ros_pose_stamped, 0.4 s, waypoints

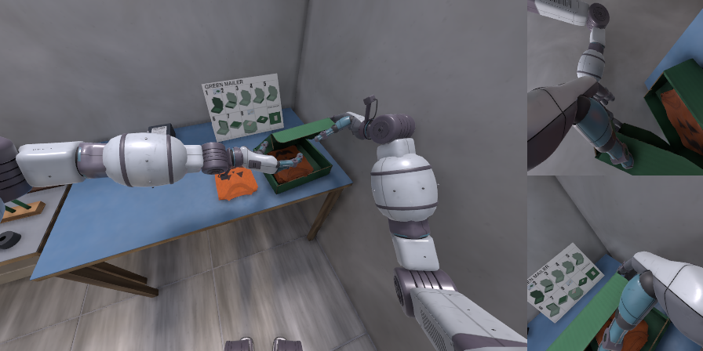R 784 -236 1032, 31 78 -54, 86 -47 -19, 119, tips 16 -32 143, 30 134 152, 5 119 154. L 676 -65 1005, 79 -59 -19, 60 80 0, 119, tips 22 15 151, 30 -129 154, 6 -130 154. Base. Head 0 50. Camera 184 0 1456, 64 0 -77, 0 -100 0
right_pose: {position: {x: 0.7835, y: -0.2357, z: 1.0324}, orientation: {x: -0.778, y: -0.408, z: -0.362, w: 0.311}}
right_gripper: {position: 0.1190}
right_thumb: {thumb_x: 0.0158, thumb_y: -0.0318, thumb_z: 0.1435}
right_index: {index_x: 0.0303, index_y: 0.1339, index_z: 0.1520}
right_middle: {middle_x: 0.0046, middle_y: 0.1188, middle_z: 0.1540}
left_pose: {position: {x: 0.6762, y: -0.0646, z: 1.0052}, orientation: {x: 0.243, y: 0.733, z: -0.200, w: 0.603}}
left_gripper: {position: 0.1190}
left_thumb: {thumb_x: 0.0221, thumb_y: 0.0148, thumb_z: 0.1514}
left_index: {index_x: 0.0298, index_y: -0.1286, index_z: 0.1539}
left_middle: {middle_x: 0.0058, middle_y: -0.1301, middle_z: 0.1545}
base: {forward: 0.0000, left: 0.0000, turn_left: 0.000}
head: {pan: 0.001, tilt: 0.874}

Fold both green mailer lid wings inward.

right_pose: {position: {x: 0.7832, y: -0.2342, z: 1.0324}, orientation: {x: -0.776, y: -0.410, z: -0.362, w: 0.314}}
right_gripper: {position: 0.1186}
right_thumb: {thumb_x: 0.0158, thumb_y: -0.0321, thumb_z: 0.1434}
right_index: {index_x: 0.0303, index_y: 0.1290, index_z: 0.1534}
right_middle: {middle_x: 0.0091, middle_y: 0.1226, middle_z: 0.1551}
left_pose: {position: {x: 0.6760, y: -0.0667, z: 1.0054}, orientation: {x: 0.246, y: 0.731, z: -0.204, w: 0.603}}
left_gripper: {position: 0.1075}
left_thumb: {thumb_x: 0.0222, thumb_y: 0.0092, thumb_z: 0.1530}
left_index: {index_x: 0.0297, index_y: -0.1294, index_z: 0.1539}
left_middle: {middle_x: 0.0059, middle_y: -0.1298, middle_z: 0.1544}
base: {forward: -0.0001, left: 0.0000, turn_left: 0.000}
